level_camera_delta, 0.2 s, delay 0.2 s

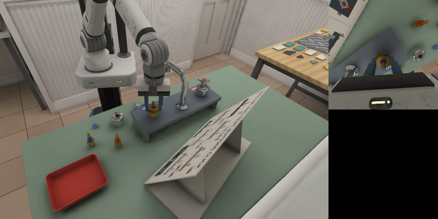R -17 478 523, -1 100 0, -100 -1 -7, 39. Camera 1414, 3 68 73, 100 -5 0

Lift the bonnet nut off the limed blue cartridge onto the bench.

R500478500500501500497
